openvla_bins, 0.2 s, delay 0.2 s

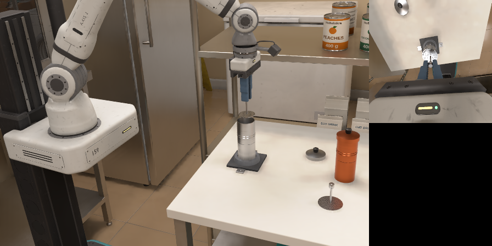R 179 -78 1237, 8 90 42, -49 40 -77, 11. Camera 689, -8 -90 -42

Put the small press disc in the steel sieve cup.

128 128 128 128 128 128 0
